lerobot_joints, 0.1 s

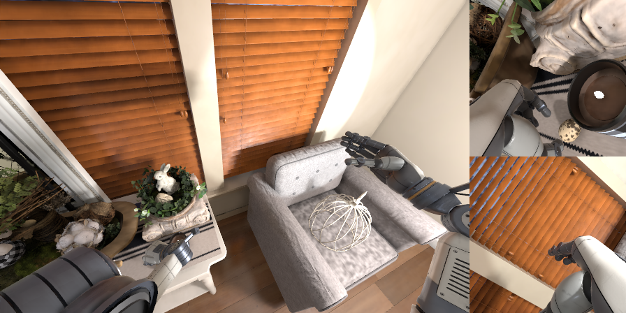R joints 26 17 9 102 82 -64 46, 516 -106 550, 5 100 4, 100 -5 -1, 96, tips 15 -12 123, 21 106 124, 4 106 125, -13 107 122, -28 104 102. L joints -26 13 2 94 -33 -84 90, 166 389 66, -28 15 -95, -10 -99 -13, 21, tips 15 -22 124, 15 -72 125, 6 -43 73, -10 -41 65, -21 -39 58. Torso joints 742. Head 24 42. Camera 117 34 798, 68 30 -67, 41 -91 0
{"right_j1.pos": 26.0, "right_j2.pos": 16.8, "right_j3.pos": 8.9, "right_j4.pos": 101.8, "right_j5.pos": 82.3, "right_j6.pos": -63.6, "right_j7.pos": 46.1, "right_grip.pos": 100, "right_thumb_x.pos": 14.9, "right_thumb_y.pos": -12.0, "right_thumb_z.pos": 123.1, "right_index_x.pos": 21.1, "right_index_y.pos": 105.6, "right_index_z.pos": 124.2, "right_middle_x.pos": 3.9, "right_middle_y.pos": 106.3, "right_middle_z.pos": 125.3, "right_ring_x.pos": -12.6, "right_ring_y.pos": 106.7, "right_ring_z.pos": 121.6, "right_little_x.pos": -28.1, "right_little_y.pos": 104.3, "right_little_z.pos": 102.2, "left_j1.pos": -26.2, "left_j2.pos": 13.3, "left_j3.pos": 1.9, "left_j4.pos": 94.2, "left_j5.pos": -32.6, "left_j6.pos": -83.7, "left_j7.pos": 90.2, "left_grip.pos": 22, "left_thumb_x.pos": 15.3, "left_thumb_y.pos": -21.9, "left_thumb_z.pos": 123.8, "left_index_x.pos": 15.5, "left_index_y.pos": -72.4, "left_index_z.pos": 124.6, "left_middle_x.pos": 6.1, "left_middle_y.pos": -43.5, "left_middle_z.pos": 72.5, "left_ring_x.pos": -9.9, "left_ring_y.pos": -40.6, "left_ring_z.pos": 64.9, "left_little_x.pos": -21.4, "left_little_y.pos": -39.0, "left_little_z.pos": 58.3, "t1.pos": 741.7, "pan.pos": 23.9, "tilt.pos": 42.0}

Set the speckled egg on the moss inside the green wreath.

{"right_j1.pos": 26.0, "right_j2.pos": 16.7, "right_j3.pos": 8.9, "right_j4.pos": 101.7, "right_j5.pos": 82.3, "right_j6.pos": -63.6, "right_j7.pos": 46.0, "right_grip.pos": 100, "right_thumb_x.pos": 14.9, "right_thumb_y.pos": -12.0, "right_thumb_z.pos": 123.1, "right_index_x.pos": 21.1, "right_index_y.pos": 105.6, "right_index_z.pos": 124.3, "right_middle_x.pos": 3.9, "right_middle_y.pos": 106.3, "right_middle_z.pos": 125.3, "right_ring_x.pos": -12.6, "right_ring_y.pos": 106.7, "right_ring_z.pos": 121.6, "right_little_x.pos": -28.1, "right_little_y.pos": 104.3, "right_little_z.pos": 102.2, "left_j1.pos": -24.2, "left_j2.pos": 13.4, "left_j3.pos": 1.1, "left_j4.pos": 86.8, "left_j5.pos": -33.4, "left_j6.pos": -78.8, "left_j7.pos": 92.8, "left_grip.pos": 31, "left_thumb_x.pos": 15.0, "left_thumb_y.pos": -15.8, "left_thumb_z.pos": 124.1, "left_index_x.pos": 15.2, "left_index_y.pos": -77.3, "left_index_z.pos": 124.8, "left_middle_x.pos": 6.0, "left_middle_y.pos": -43.5, "left_middle_z.pos": 74.6, "left_ring_x.pos": -10.0, "left_ring_y.pos": -40.9, "left_ring_z.pos": 66.0, "left_little_x.pos": -21.4, "left_little_y.pos": -39.0, "left_little_z.pos": 59.3, "t1.pos": 742.0, "pan.pos": 23.9, "tilt.pos": 42.0}
